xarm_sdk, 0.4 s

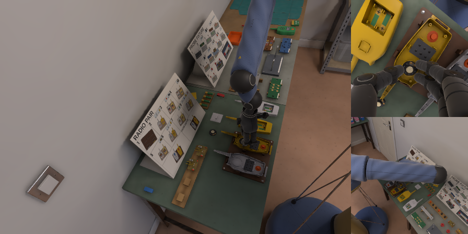R 488 -237 54, 0 0 -100, -33 94 0, 22, tips 0 -23 177, 15 21 178, -15 21 178. Base. Camera 541 371 979, 26 -57 -78, -96 -24 -15
arm.set_servo_cartesian([488.0, -237.4, 54.4, -179.9, -0.2, -160.6])
arm.set_gripper_position(120)
arm.move_thumb(0.0, -22.8, 176.8)
arm.move_index(15.2, 21.5, 178.2)
arm.move_middle(-15.2, 21.1, 178.0)
base.move(0.0, 0.0, 0.0)

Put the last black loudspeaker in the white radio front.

arm.set_servo_cartesian([566.9, -255.2, 73.1, -179.2, -0.3, -181.4])
arm.set_gripper_position(127)
arm.move_thumb(0.0, -22.6, 177.0)
arm.move_index(15.2, 21.7, 178.3)
arm.move_middle(-15.2, 21.3, 178.0)
